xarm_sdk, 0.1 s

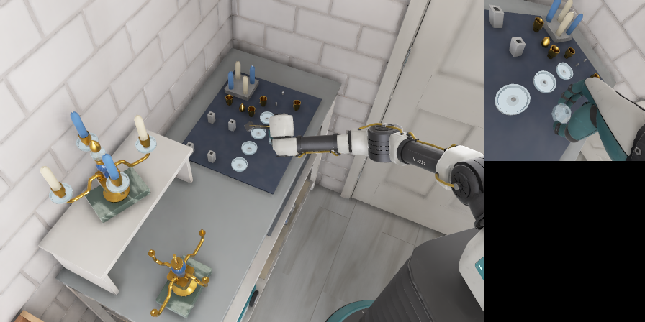R 268 -742 61, -1 3 -100, -30 -95 -3, 31, tips 15 23 124, 24 69 125, 6 68 125, -10 40 61, -21 40 55. Base. Camera 626 144 1272, -15 -56 -82, -96 27 -1
arm.set_servo_cartesian([268.3, -741.6, 61.5, -178.4, 1.0, -17.5])
arm.set_gripper_position(270)
arm.move_thumb(15.3, 22.8, 124.1)
arm.move_index(24.2, 68.7, 125.0)
arm.move_middle(6.2, 68.0, 125.2)
arm.move_ring(-10.0, 40.2, 60.9)
arm.move_little(-21.0, 40.2, 55.3)
base.move(0.0, 0.0, 0.0)

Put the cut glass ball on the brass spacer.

arm.set_servo_cartesian([306.6, -706.3, 75.9, -174.2, 2.6, -10.8])
arm.set_gripper_position(138)
arm.move_thumb(16.2, 34.2, 122.0)
arm.move_index(23.4, 62.7, 123.6)
arm.move_middle(6.0, 62.0, 123.4)
arm.move_ring(-10.0, 40.6, 58.6)
arm.move_little(-20.6, 40.4, 54.0)
base.move(0.0, 0.1, 0.0)
